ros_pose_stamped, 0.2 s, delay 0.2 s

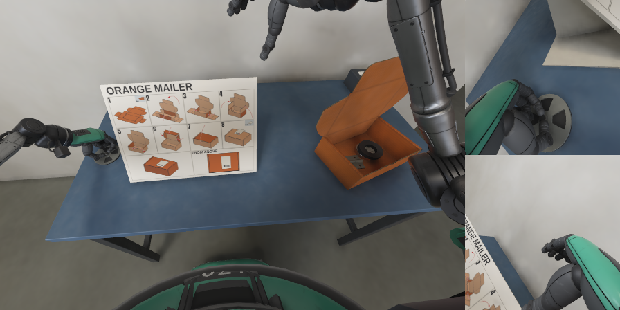R 512 -78 401, 41 30 -86, 69 52 51, 92, tips 15 -7 124, 21 100 126, 4 100 125, -13 101 122, -28 99 105. L 547 410 2, 0 0 -100, -76 65 0, 3, tips 17 -32 107, 19 -56 108, 7 -44 69, -9 -40 61, -21 -40 55. Base. Head -5 50. Camera 103 -8 551, 59 -6 -81, -9 -100 0
right_pose: {position: {x: 0.5117, y: -0.0780, z: 0.4011}, orientation: {x: 0.430, y: 0.864, z: 0.234, w: 0.119}}
right_gripper: {position: 0.0923}
right_thumb: {thumb_x: 0.0154, thumb_y: -0.0072, thumb_z: 0.1240}
right_index: {index_x: 0.0209, index_y: 0.1001, index_z: 0.1256}
right_middle: {middle_x: 0.0037, middle_y: 0.1002, middle_z: 0.1254}
right_ring: {ring_x: -0.0129, ring_y: 0.1010, ring_z: 0.1218}
right_little: {little_x: -0.0276, little_y: 0.0991, little_z: 0.1051}
left_pose: {position: {x: 0.5467, y: 0.4103, z: 0.0023}, orientation: {x: -0.419, y: 0.908, z: -0.001, w: 0.001}}
left_gripper: {position: 0.0026}
left_thumb: {thumb_x: 0.0173, thumb_y: -0.0324, thumb_z: 0.1070}
left_index: {index_x: 0.0188, index_y: -0.0560, index_z: 0.1080}
left_middle: {middle_x: 0.0067, middle_y: -0.0440, middle_z: 0.0686}
left_ring: {ring_x: -0.0094, ring_y: -0.0402, ring_z: 0.0608}
left_little: {little_x: -0.0205, little_y: -0.0398, little_z: 0.0546}
base: {forward: 0.0000, left: 0.0000, turn_left: 0.000}
head: {pan: -0.088, tilt: 0.874}

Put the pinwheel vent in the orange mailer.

right_pose: {position: {x: 0.5131, y: -0.0772, z: 0.4008}, orientation: {x: 0.430, y: 0.864, z: 0.233, w: 0.119}}
right_gripper: {position: 0.0925}
right_index: {index_x: 0.0210, index_y: 0.1002, index_z: 0.1249}
right_middle: {middle_x: 0.0037, middle_y: 0.1000, middle_z: 0.1254}
right_ring: {ring_x: -0.0130, ring_y: 0.1018, ring_z: 0.1218}
right_little: {little_x: -0.0280, little_y: 0.1009, little_z: 0.1037}
left_pose: {position: {x: 0.5456, y: 0.4105, z: -0.0001}, orientation: {x: -0.415, y: 0.910, z: 0.001, w: -0.002}}
left_gripper: {position: 0.0000}
left_thumb: {thumb_x: 0.0201, thumb_y: -0.0506, thumb_z: 0.0961}
left_index: {index_x: 0.0229, index_y: -0.0373, index_z: 0.0950}
left_middle: {middle_x: 0.0067, middle_y: -0.0440, middle_z: 0.0651}
left_ring: {ring_x: -0.0100, ring_y: -0.0406, ring_z: 0.0572}
left_little: {little_x: -0.0208, little_y: -0.0402, little_z: 0.0519}
base: {forward: 0.0001, left: 0.0001, turn_left: 0.000}
head: {pan: -0.086, tilt: 0.874}
